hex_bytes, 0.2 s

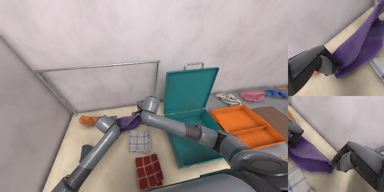R -17 546 387, 0 100 0, -35 0 94, 0, tips 15 40 124, 24 52 125, 6 52 126, -13 48 121. L -201 645 329, 2 99 -10, 21 -10 -97, 0, tips 16 -39 125, 24 -52 125, 6 -51 125, -13 -48 121. Base. Head -10 45. Camera 681, 0 71 71, 100 0 0

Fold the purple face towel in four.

800800800800800800FFF8008008008008008008008008008008008008008007F5800800800FFF8077F07F980080E800800800800800800800800800800800800
